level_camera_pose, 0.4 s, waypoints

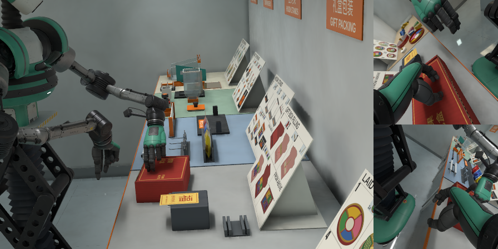R -313 574 1580, -14 99 1, 8 0 100, 45, tips 15 17 124, 24 77 125, 6 77 125, -10 40 66, -21 39 59. L -159 610 1713, 0 100 0, 8 0 100, 34, tips 15 -23 124, 23 -72 125, 7 -72 125, -10 -40 65, -21 -39 59. Base. Camera 697, -2 26 96, 100 6 0
R422644645486599501508500600045t500500500i500500500m500500500r500500500l500500500 L460652678500600500508500600034t500500500i500500500m500500500r500500500l500500500 B500500500

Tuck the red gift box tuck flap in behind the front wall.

R422644645487599501508500600045t500501500l500500501 L460646680500600501508499600036t500501500
